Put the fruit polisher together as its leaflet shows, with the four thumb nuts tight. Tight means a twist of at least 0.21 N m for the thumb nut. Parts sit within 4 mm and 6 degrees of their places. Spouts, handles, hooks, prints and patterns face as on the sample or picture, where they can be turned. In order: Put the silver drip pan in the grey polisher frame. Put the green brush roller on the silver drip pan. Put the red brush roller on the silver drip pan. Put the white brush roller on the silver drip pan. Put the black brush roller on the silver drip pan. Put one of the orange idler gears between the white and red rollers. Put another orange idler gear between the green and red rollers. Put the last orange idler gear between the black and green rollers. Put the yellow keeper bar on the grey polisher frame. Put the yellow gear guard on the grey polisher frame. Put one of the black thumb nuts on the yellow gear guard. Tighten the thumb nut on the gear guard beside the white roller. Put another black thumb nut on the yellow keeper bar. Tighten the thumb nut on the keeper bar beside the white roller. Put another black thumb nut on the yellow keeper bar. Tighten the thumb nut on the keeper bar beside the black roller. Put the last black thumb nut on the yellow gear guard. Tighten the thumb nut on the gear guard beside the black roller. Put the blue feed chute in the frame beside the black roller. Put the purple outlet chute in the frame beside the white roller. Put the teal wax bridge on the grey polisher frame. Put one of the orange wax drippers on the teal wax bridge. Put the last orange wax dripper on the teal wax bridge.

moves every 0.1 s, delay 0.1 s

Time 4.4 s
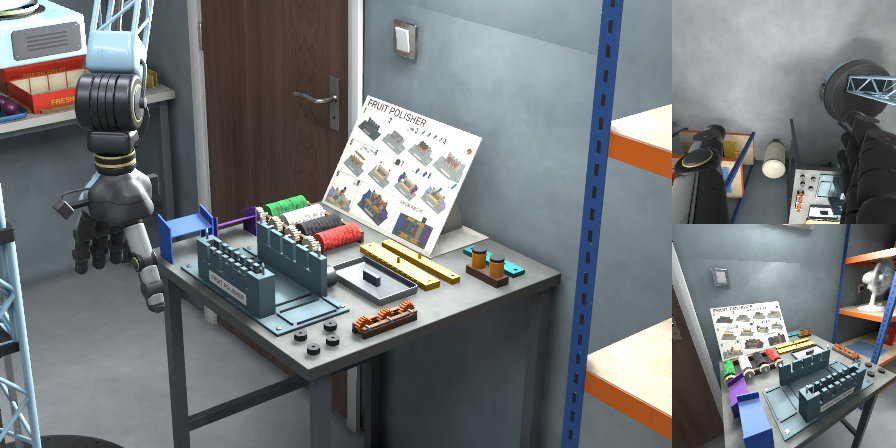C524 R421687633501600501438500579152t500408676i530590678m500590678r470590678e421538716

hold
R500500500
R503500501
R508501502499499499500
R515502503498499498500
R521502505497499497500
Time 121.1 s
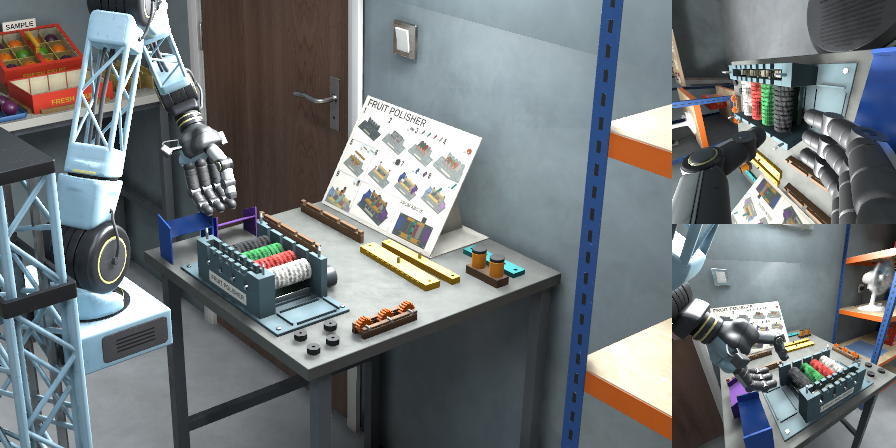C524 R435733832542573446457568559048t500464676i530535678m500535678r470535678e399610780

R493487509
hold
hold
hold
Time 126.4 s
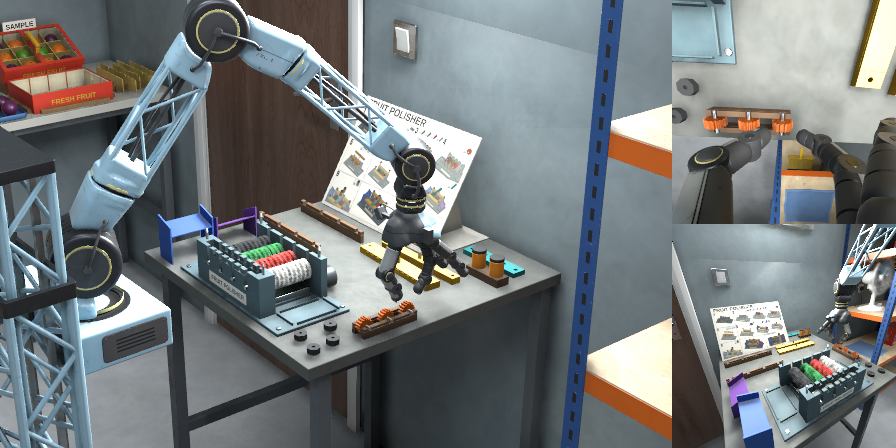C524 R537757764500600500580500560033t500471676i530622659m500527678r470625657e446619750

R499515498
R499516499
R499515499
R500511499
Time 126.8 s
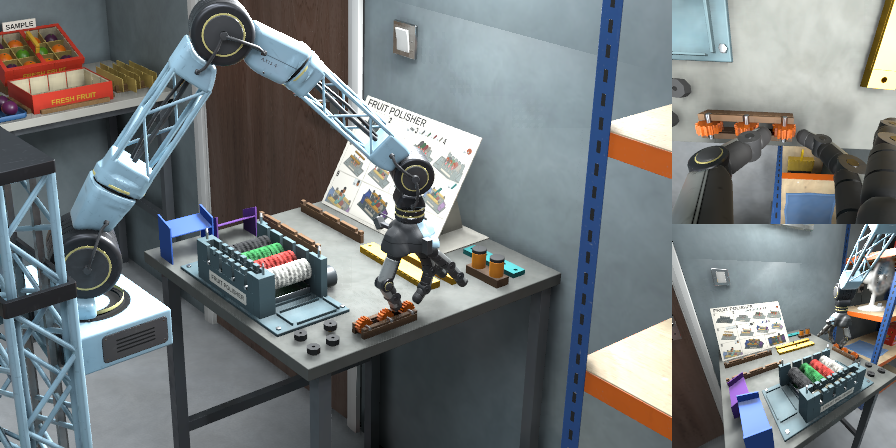C524 R536763763500600500580500560033t500471676i530622659m500527678r470625657e448621750

R500507500
R500504500
R500502500
R500501500
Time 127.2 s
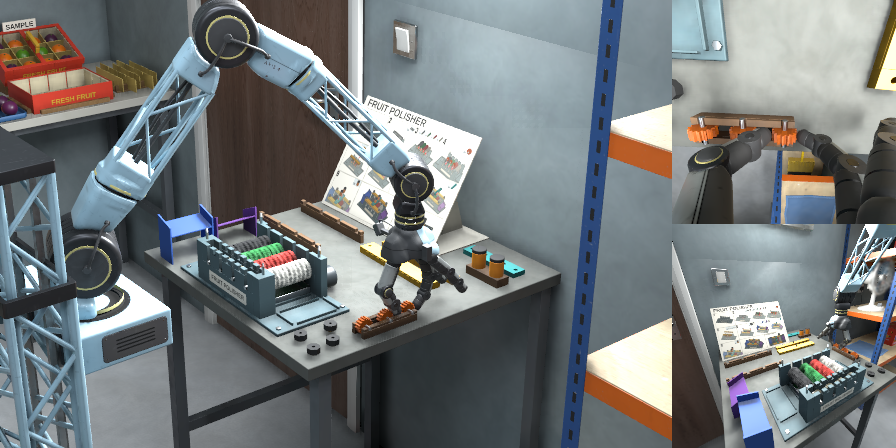C524 R537766763500600500580500560033t500471676i530622659m500527678r470625657e450622750

hold
hold
Rt500501501i500503498m500498500
Rt500504500m500495500
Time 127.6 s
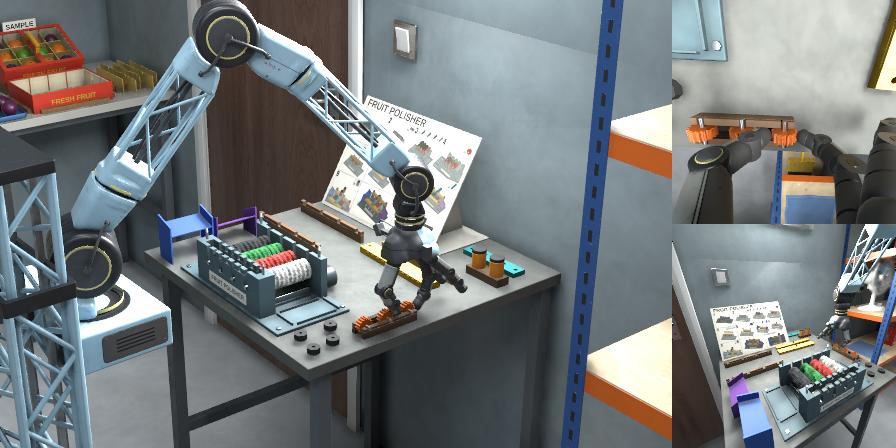C524 R537766763500600500580500560033t500471676i530622659m500527678r470625657e450622751

Rt500505500m500495500
Rt500505500m500495500
Rt500501499m500498499
Rt500503499i500498502m500494498r500498502
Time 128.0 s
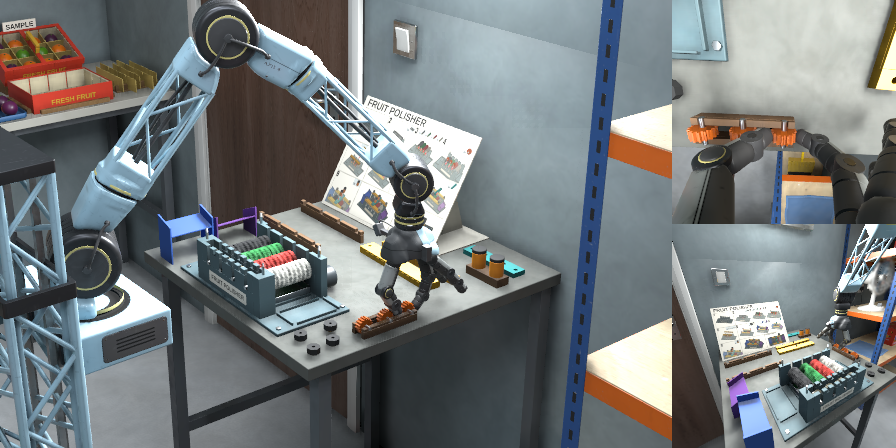C524 R536766763500600500580500560027t500473676i530624657m500524679r470625657e450622751

Rt500506498i500493506m500489496r500493506
Rt500508498m500488496r500493506
R500499500i500492506r500492506
R500493499t500507498i500492506m500491497r500492506
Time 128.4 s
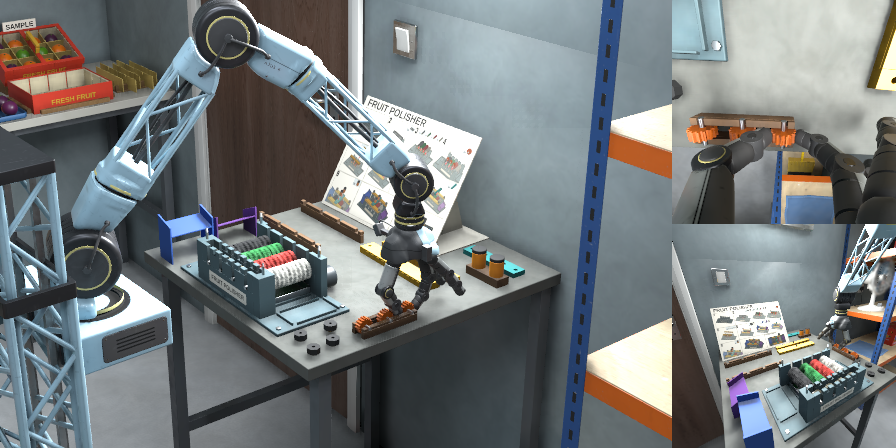C524 R537766763500600500580500560025t500474676i530619662m500522678r470619662e450622751

R500485500500499500500t500506498i500492506m500492498r500492506
R500472500500498500500t500504499i500492505m500495499r500492505
R500462501500496500500i500493505r500492505
R498457500500490500500i500495503
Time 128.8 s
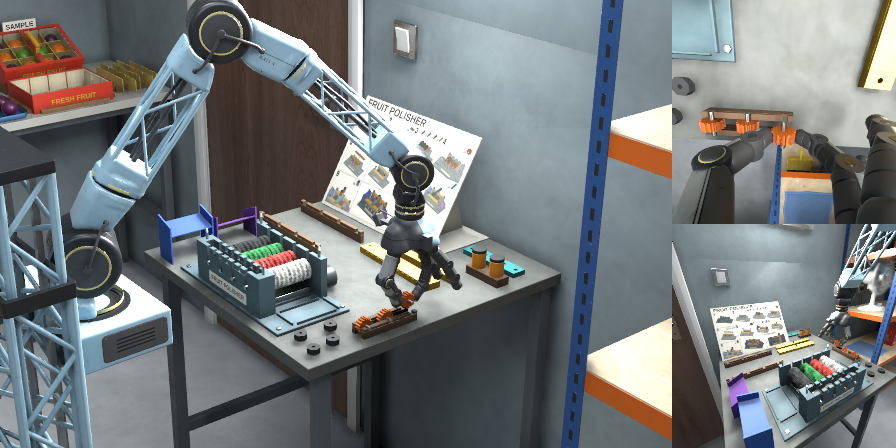C524 R537759763500600500579500561026t500474676i530609669m500523678r470609669e447620750

R494460501499484501500m500494498
R490471502499484501500m500493498r500498501
R485481503500486501500t500506498i500497501m500491497r500497502
R475489504500484501500i500495502m500490497r500494503
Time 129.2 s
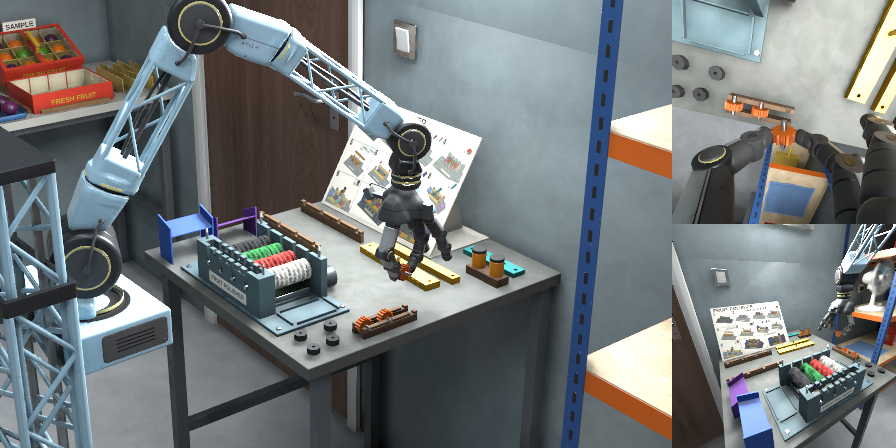C524 R534744763500600499566501575026t500474676i530605671m500523678r470604671e438614746

R465492506500480501500t500507498i500494503m500489497r500493503
R452495509499476501500t500508497i500494503m500488496
R443496510499473501500i500495503r500496502
R436497511499471501500i500496502
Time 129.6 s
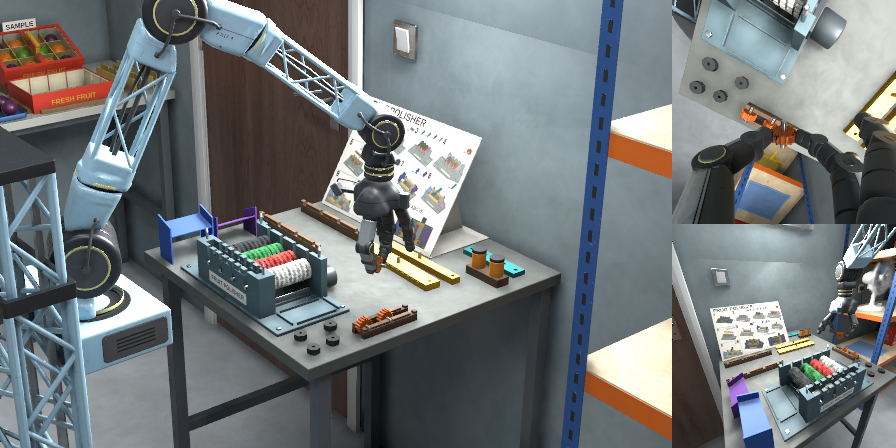C524 R518741766499600498540502591025t500474676i530598675m500522678r470597675e428609744

R435496511499471501500r500498501
R435497511499471501500
R435497511499470501500
R434497511499470501500
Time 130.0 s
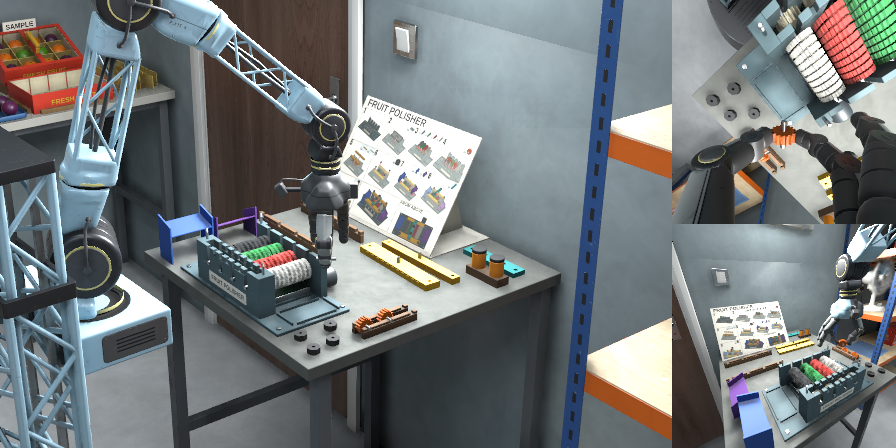C524 R492740770501600497500503600025t500474675i530595676m500522678r470595676e408602740

R435497511499471501500
R441497511500472501500
R448499510500474501500
R462500507500479501500
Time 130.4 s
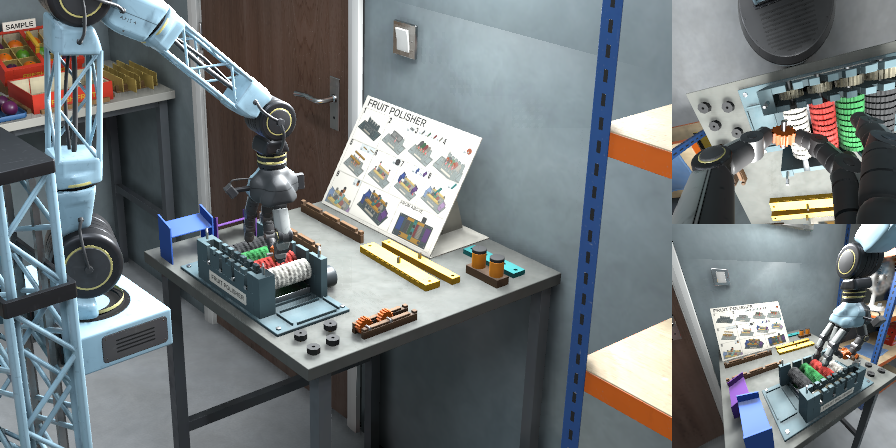C524 R466739774503600496460505591025t500474675i530595676m500522678r470595676e386599735

R473501505499484501500
R482503503500490501500
R486504503500494501500
R490504502500497501500t500506498i500499500m500490497r500499500
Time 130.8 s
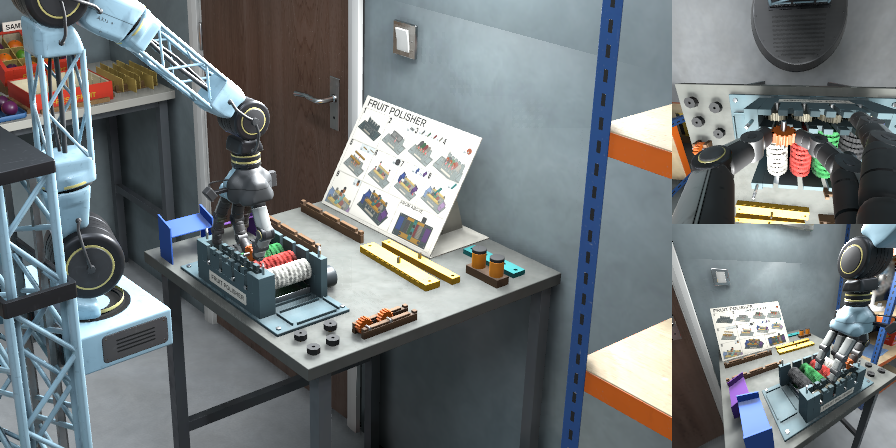C524 R455740775504600496442506581025t500474675i530595676m500522678r470595676e377599731

R495504501500498501500t500504499i500501500m500494498r500501500
R498503500t500503499i500506497m500495498r500506498
R500501500i500508496r500509496
Ri500508496r500508496
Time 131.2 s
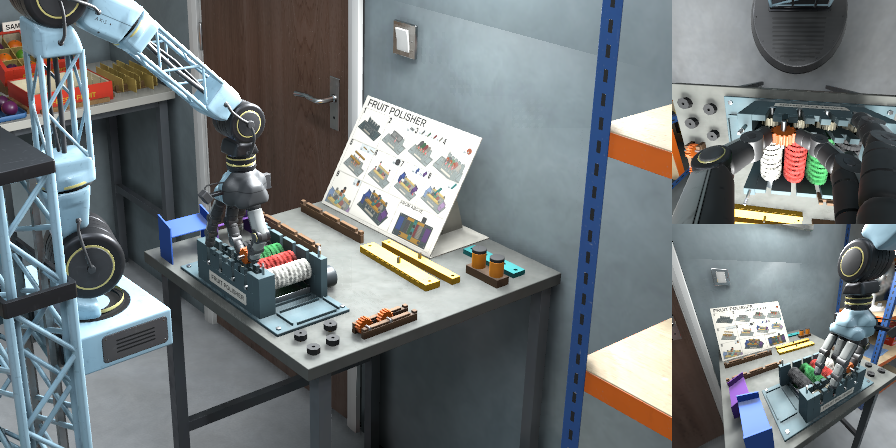C524 R453742776503600496440505580026t500474676i530598675m500523678r470599675e376599731

Ri500506497r500506497
hold
Ri500503498m500495499r500502498
hold
hold
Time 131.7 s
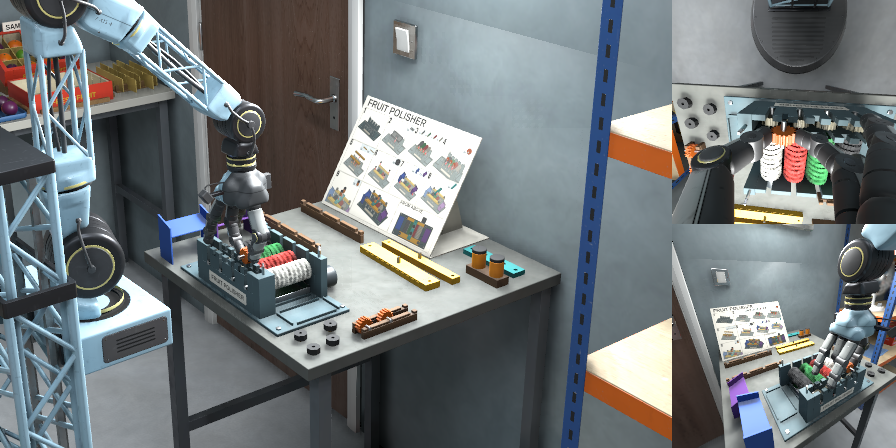C524 R453741776503600496440505580026t500473676i530605671m500523678r470606671e376599731

R500505500
R499510500
R499513500499499500500
R500512500
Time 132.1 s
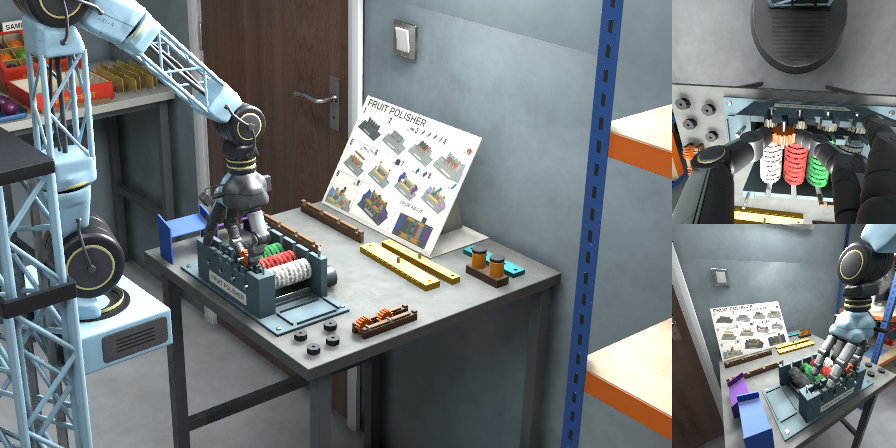C524 R453743776503600496440505580026t500473676i530607670m500523678r470606670e378599732

R500509500
R500506500
hold
R500501500
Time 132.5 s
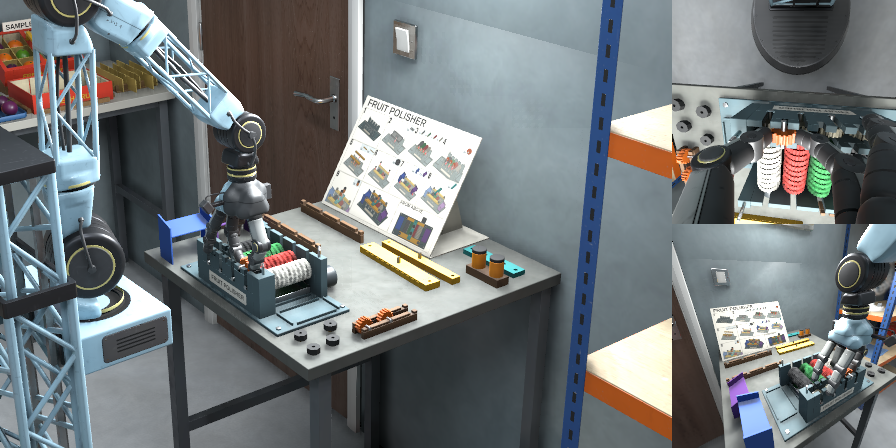C524 R453747776503600495439506579026t500473676i530607670m500523678r470606670e381599733

hold
hold
hold
Rt500502500m500497499
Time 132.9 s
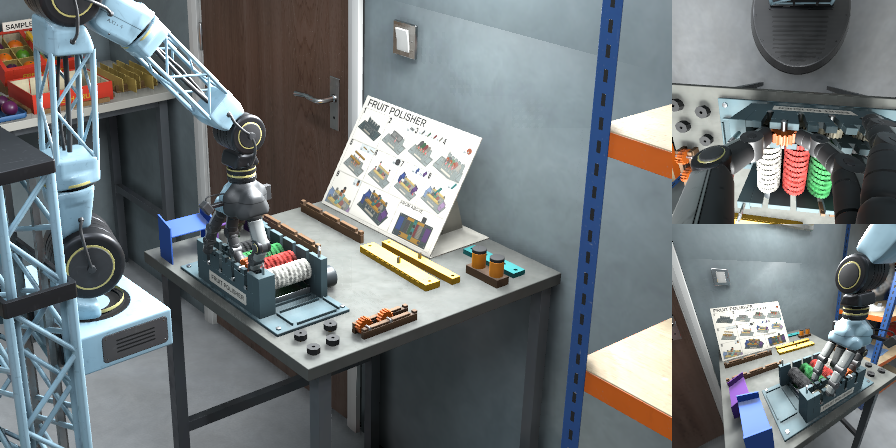C524 R453748776503600495439506579026t500474676i530607670m500523678r470606670e382599733

Rt500499500m500499500
Rm500501500
Rt500499500
Rt500499500m500501500
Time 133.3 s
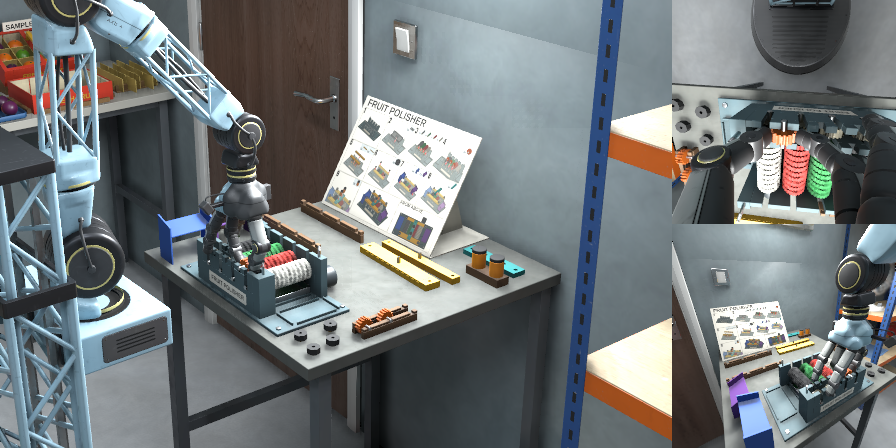C524 R453748776503600495439506579028t500473676i530607670m500524678r470606670e381599733

Rt500498500m500502500
Rt500497500
hold
Rt500497500
hold
R500496500
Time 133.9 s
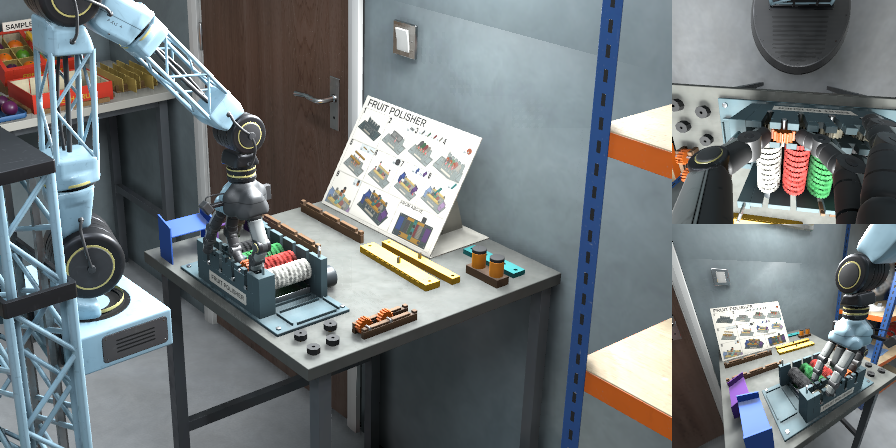C524 R453748776503600495439506579032t500470676i530607670m500526678r470606670e381599733

R500490500
R500481501501502500500i500502499m500501500r500502499
R499473501501505500500t500501500i500510494r500510494
R502473500500509500500t500502500i500513491r500512492
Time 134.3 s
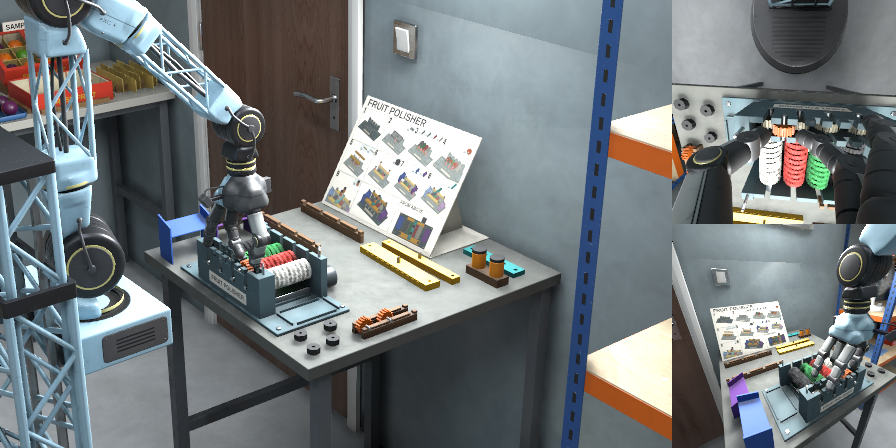C524 R453742776503600496441505580034t500469676i530608669m500526678r470607669e378599732

R507481498500512501500i500512491r500512491
R518494495500515501500r500509493
R529504491500520501500r500507495
R540511487500525500500i500505496
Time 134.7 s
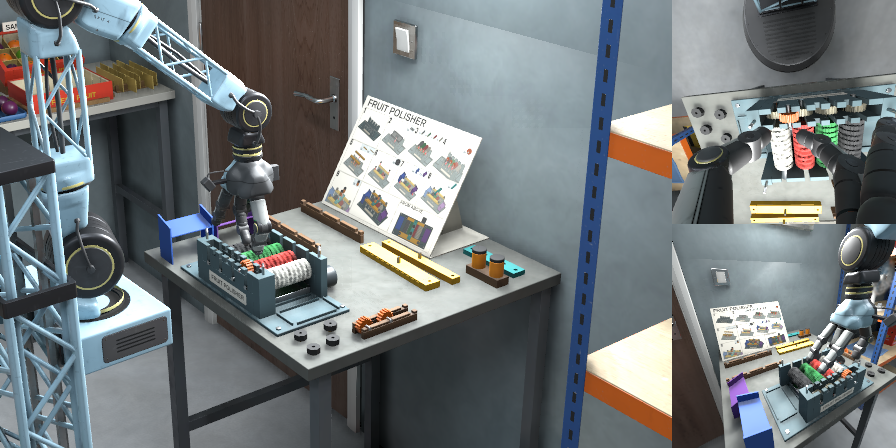C524 R458736775502600496456505590032t500471676i530620661m500527678r470622659e375599730

R551516484501530500500i500504496
R558518481501534500500
R561520480501536499500
R562520480501536499500
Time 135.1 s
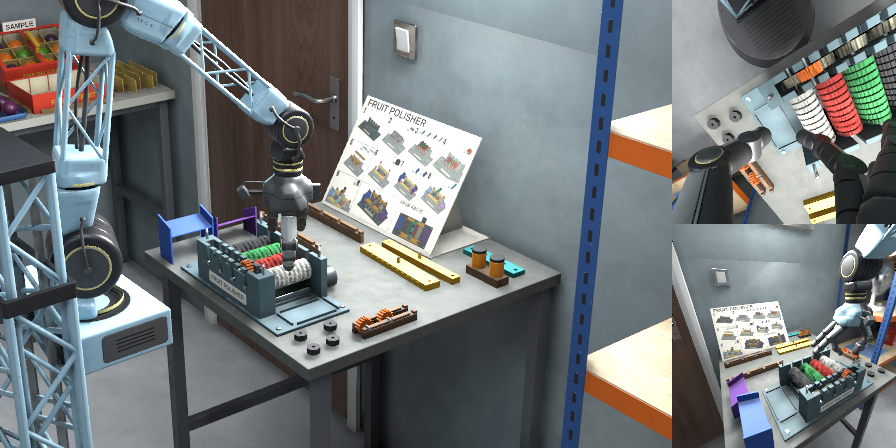C524 R479742768499600497499503600032t500471676i530624658m500527678r470624657e394600736

R561520480501535498500
R562519480500535498500r500500499
R561519480500535498500
R556517482500532498500r500501499
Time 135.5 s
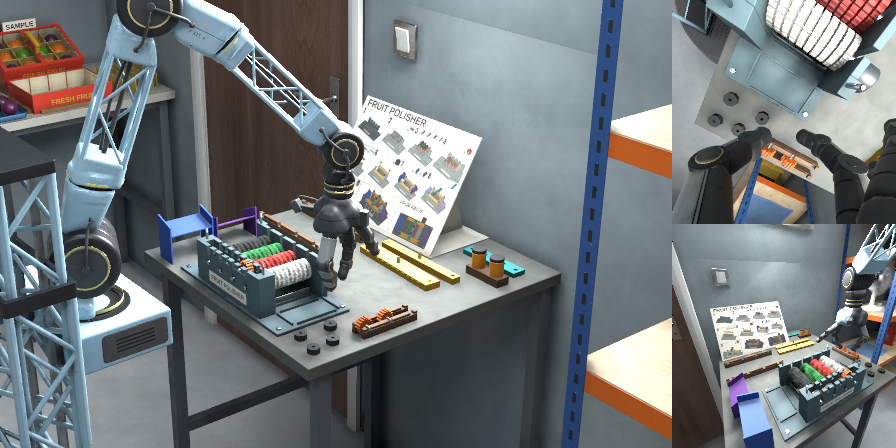C524 R504750761498600499547502588032t500471676i530624657m500527678r470623658e417605741

R548515485500528498500
R536511489500521498500
R525508492500515498500
R516505495500509498500
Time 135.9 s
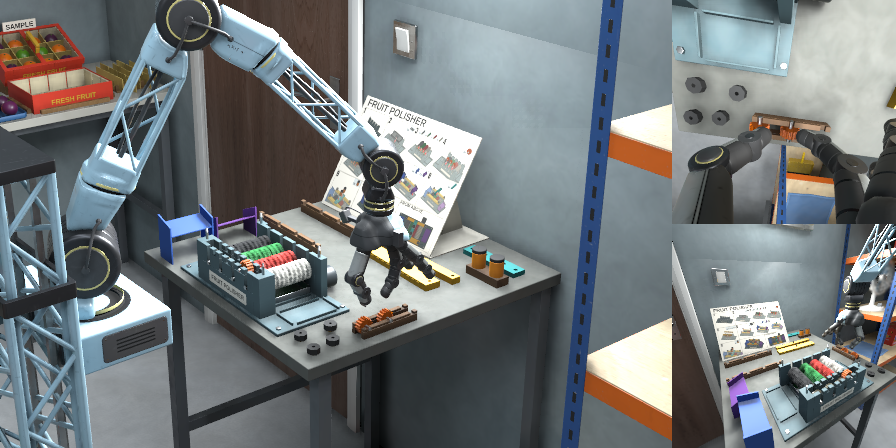C524 R522756755498600500575501566032t500471676i530624657m500527678r470625656e434612744

R509503497500505499500
R505501499500503499500
hold
hold
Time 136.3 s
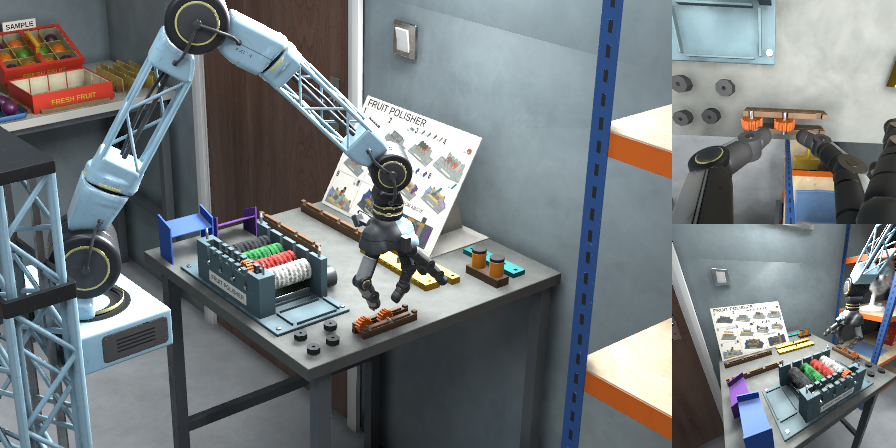C524 R525757754500600500580500560032t500471676i530624657m500527678r470625657e438614744

hold
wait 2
R500505501500499500500t500499500m500501499
R500510501
R500515501m500501500
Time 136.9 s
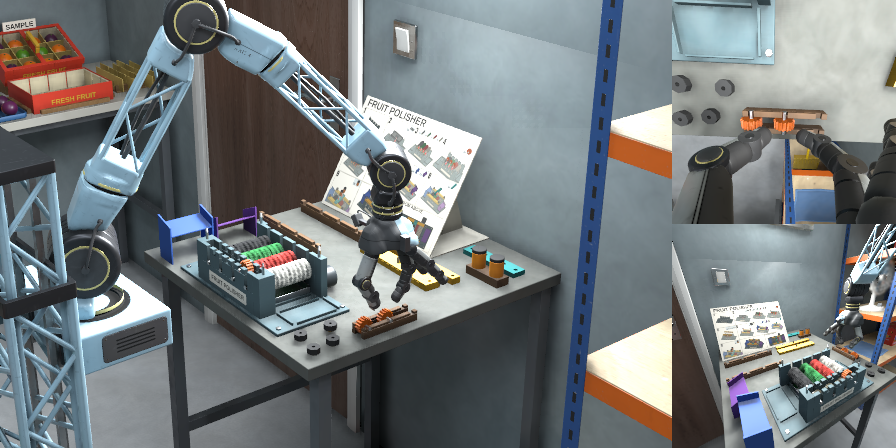C524 R525758754500600500580500560032t500471676i530624657m500527678r470625657e438614744

R500517500
R499516500
R500512500
R500506500
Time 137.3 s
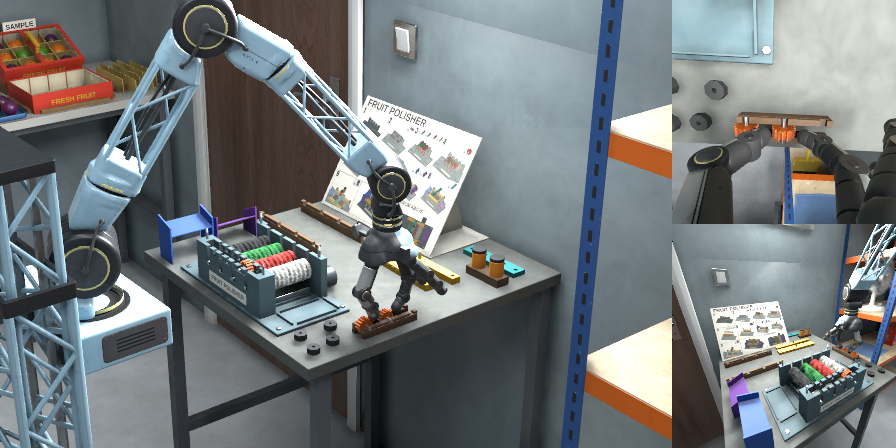C524 R525764754500600500580500560034t500470676i530624657m500528678r470625657e442616745

R500504500
hold
R499501500
hold
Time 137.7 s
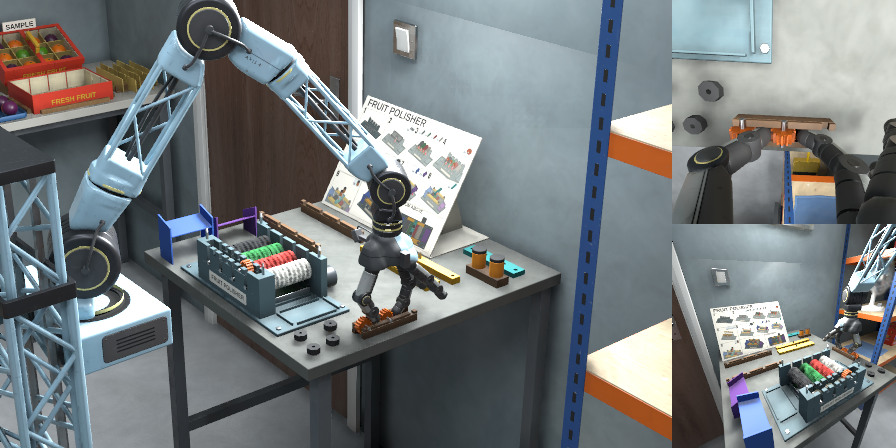C524 R525766755500600500580500560034t500470676i530624657m500528678r470625657e443617745

hold
Rt500499501
hold
Rt500500501m500498500
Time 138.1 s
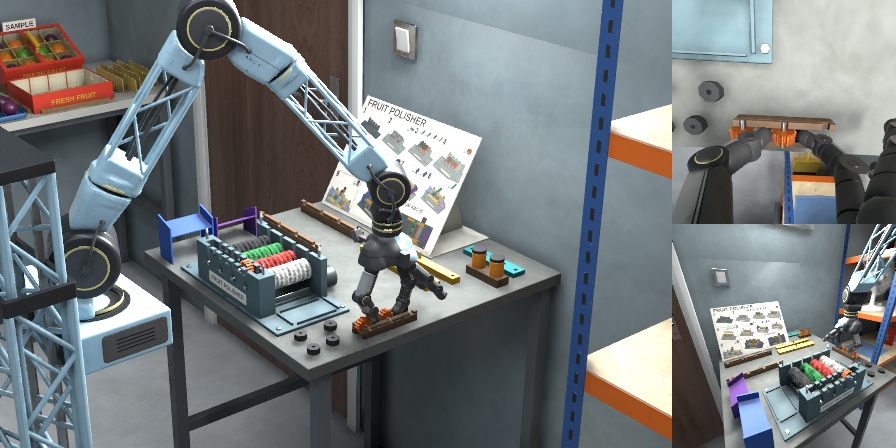C524 R525766755500600500580500560034t500471676i530624657m500528678r470625657e443617745

Rt500504500m500495500
Rt500505500m500495500
Rt500505500m500495500
Rt500501500m500499500
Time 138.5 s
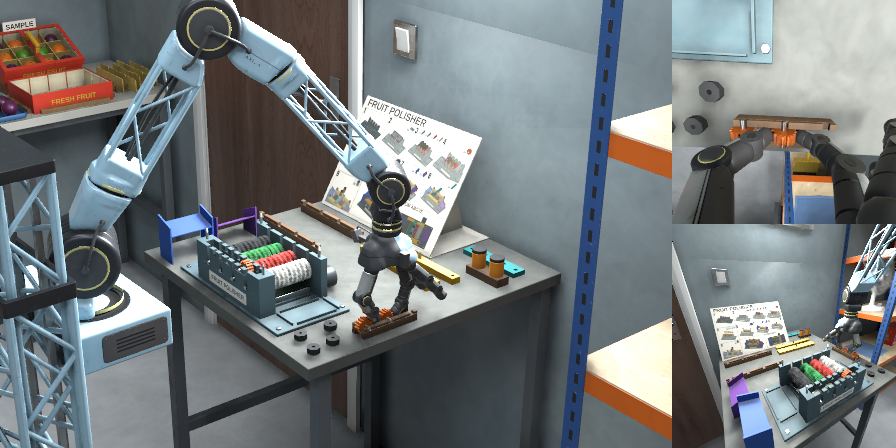C524 R525766755500600500580500560028t500473676i530624657m500524678r470625657e443617745

Rt500503499i500499501m500495498r500498502
Rt500506498i500494505m500490497r500493506
Rt500508497i500493506m500487496r500493506
R500499500i500492506m500488496r500492506
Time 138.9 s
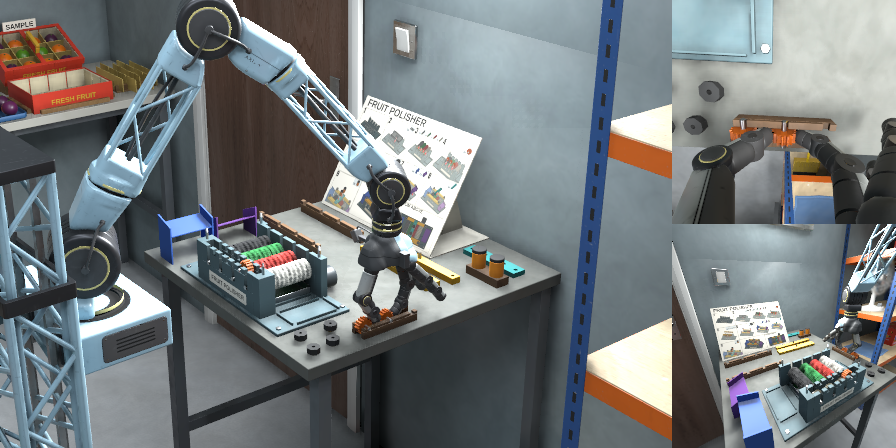C524 R525766755500600500580500560026t500474676i530621659m500523678r470621660e443616745

R500493500t500508497i500492506m500488496r500492506
R500485500500499500500i500492506r500492506
R500475500500497500500i500492505r500492505
R500469500500493500500i500492505r500492505
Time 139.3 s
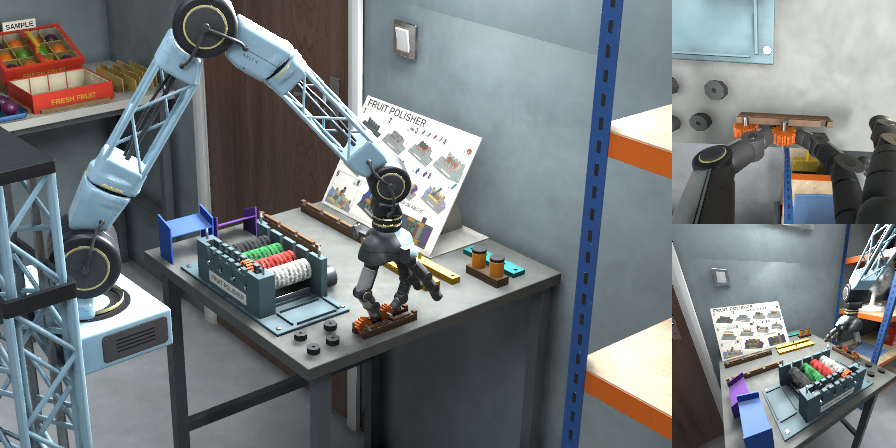C524 R525762755500600500579500561025t500475676i530612667m500523678r470612667e441616745

R497465501500489500500i500492505r500492505
R493465503500485501500i500492505r500492505
R488472505500485501500i500492504r500492504
R484482507500486501500i500492504
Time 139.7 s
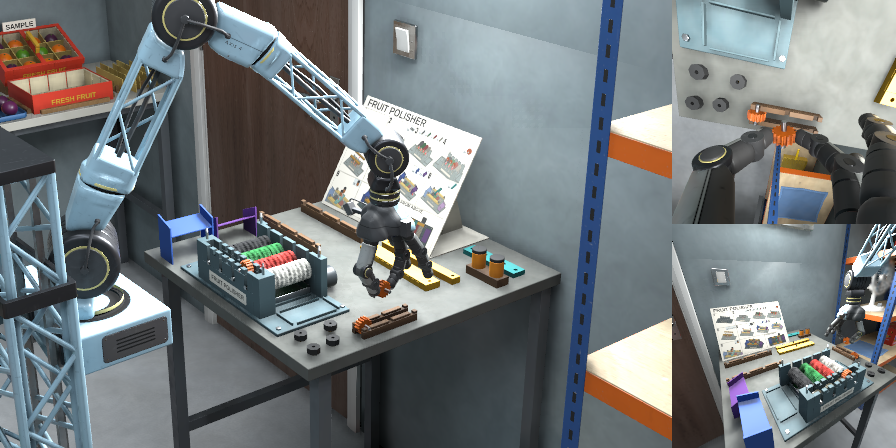C524 R523748755500600500568500573025t500475676i530602673m500523678r470602673e433611742

R473489511499484501500i500494503r500496502
R463490515499480501500i500496502r500496502
R450490521499475500500
R443491524500473500500
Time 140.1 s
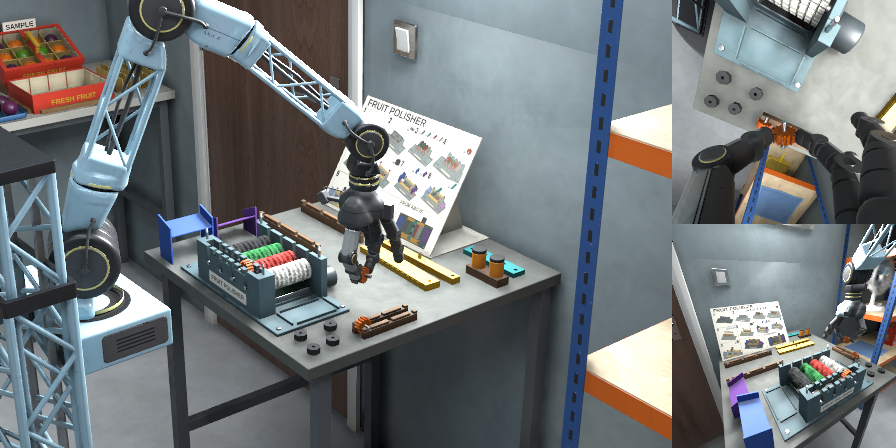C524 R511744760500600499547501588025t500475676i530595676m500523678r470596676e423607741

R438491525500472501500
R438491525499472501500
R438492526499471501500
R438492526499471501500
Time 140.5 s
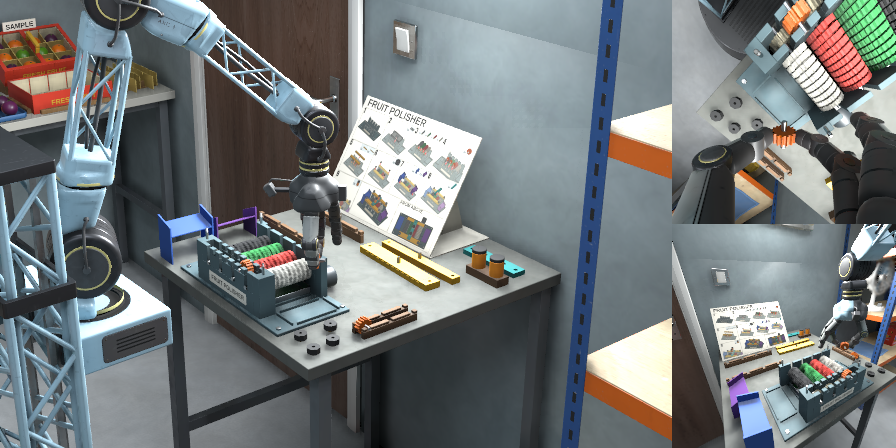C524 R486740770501600497509503600025t500475676i530595676m500523678r470595676e403601738

R438491526499472501500
R440491525499472501500
R446494522500473501500
R454498519500475501500
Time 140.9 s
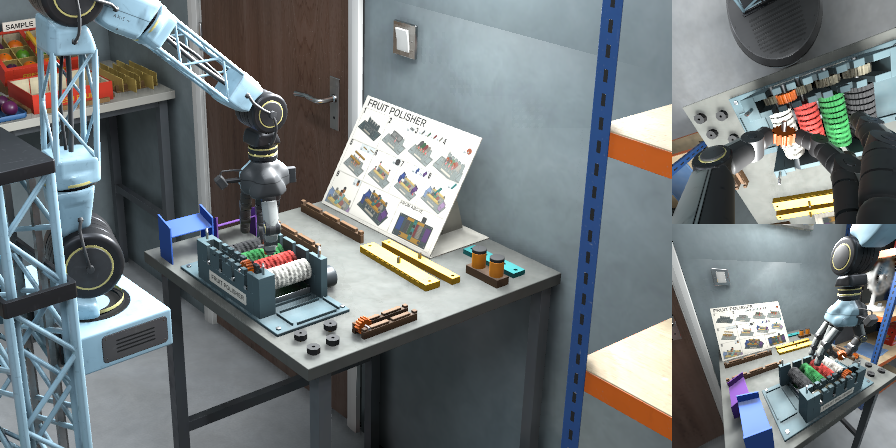C524 R461737779503600496469505595025t500475676i530595676m500523678r470595676e383599734

R466501514500480501500
R476503510500486501500
R485507507500490501500
R489510505500492501500
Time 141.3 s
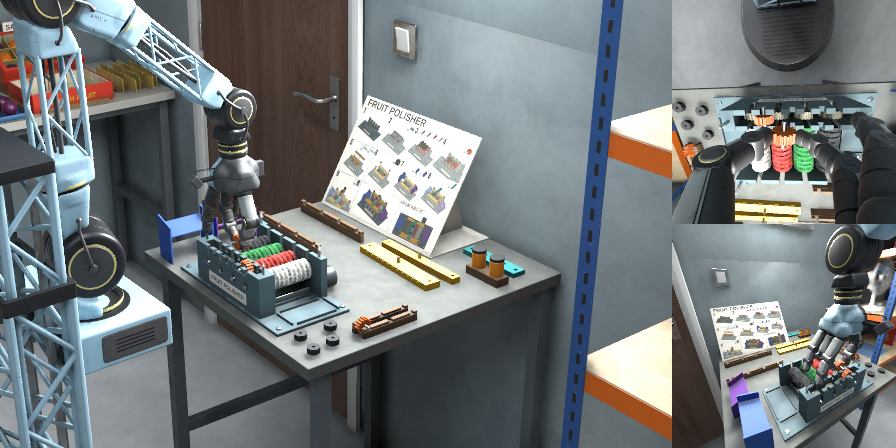C524 R448738784504600496446505584025t500475676i530595676m500523678r470595676e373599730

R494510503500495501500
R497507501500497501500
hold
hold
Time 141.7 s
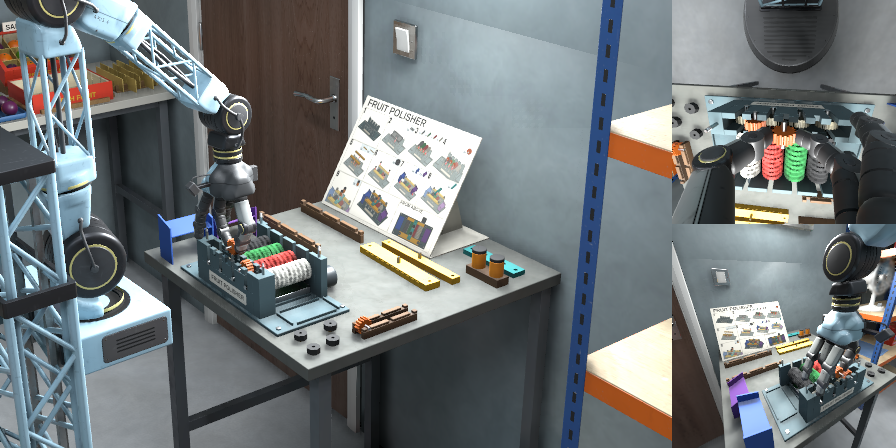C524 R446741785503600496440505580025t500475676i530595676m500523678r470595676e375599731

hold
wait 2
R499505501
R499511501
R499514500
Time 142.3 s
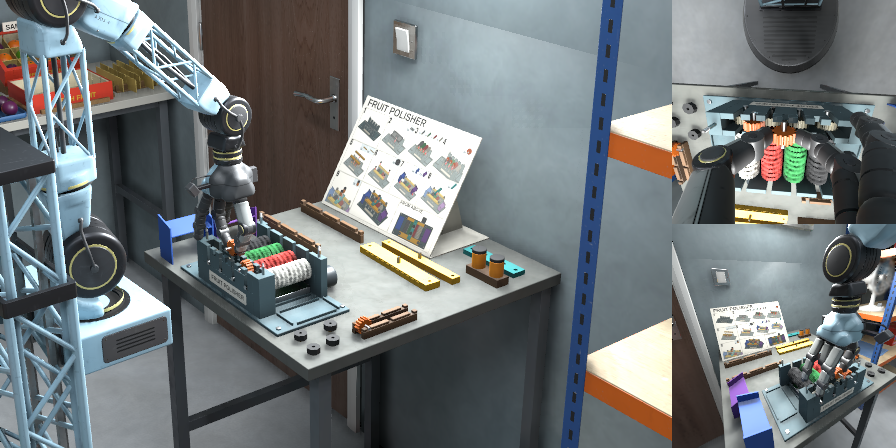C524 R446742785503600496440505580025t500475676i530595676m500523678r470595676e376599731

R500513499
R500509500
R500506500
R500503500
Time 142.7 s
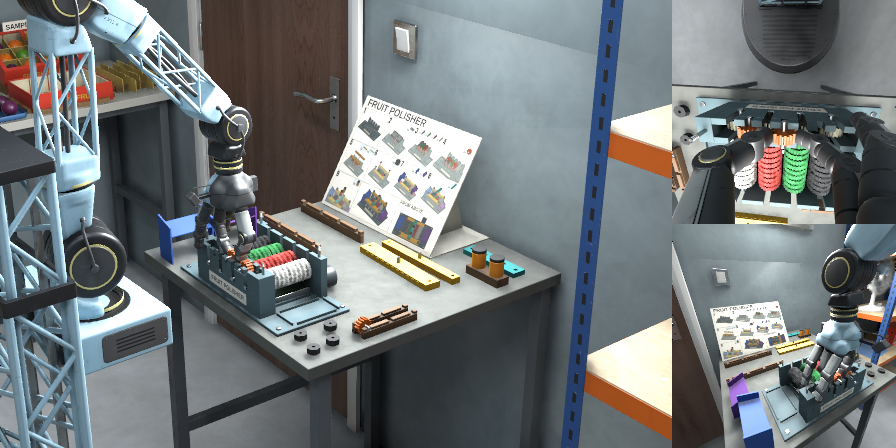C524 R446747786503600496440505580025t500475676i530595676m500523678r470595676e380599733

hold
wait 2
Rt500504499m500494498
Rt500499500m500499500
Rm500501500
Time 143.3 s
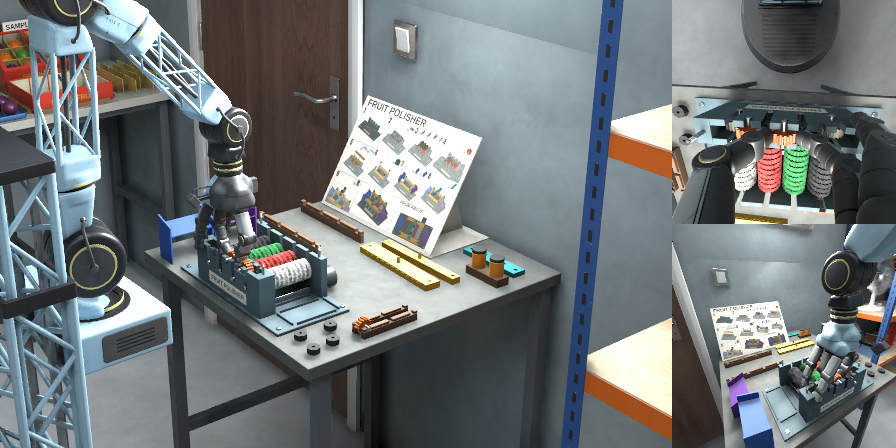C524 R446748785503600496440505580025t500474676i530595676m500523678r470595676e380599734

Rt500499500
Rt500499500m500501500
Rt500498500
Rt500497500m500501500
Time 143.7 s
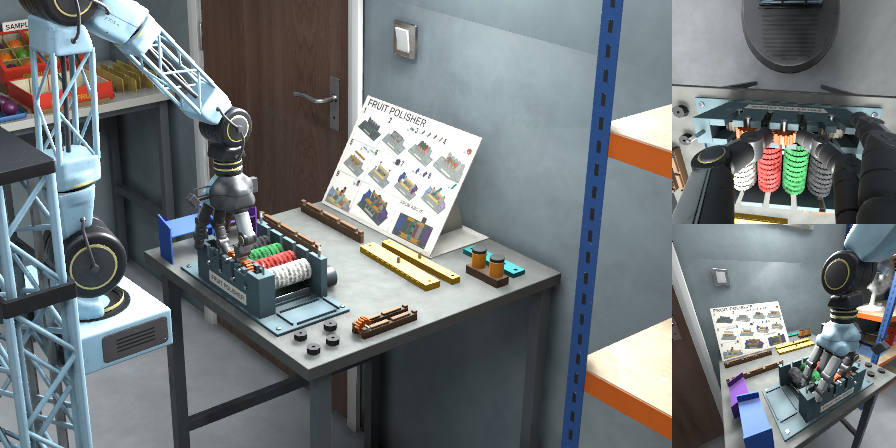C524 R446747786503600496440505580028t500474676i530595676m500525678r470595677e380599734

hold
R500496500t500497500
R500490500t500497500
R500480500500505500500i500502499r500502499
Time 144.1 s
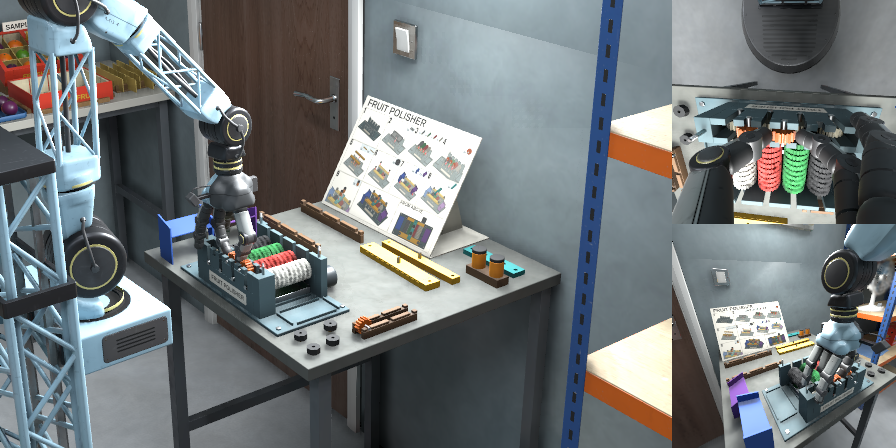C524 R446746786503600496440505580031t500472675i530595676m500526678r470595677e380599733

R500469500500512500500t500500501i500515492r500516491
R504468498500516500500i500517491m500501500r500520488
R509476495500516501500t500501500i500516490r500520487
R517489490500516501500i500516489r500514490
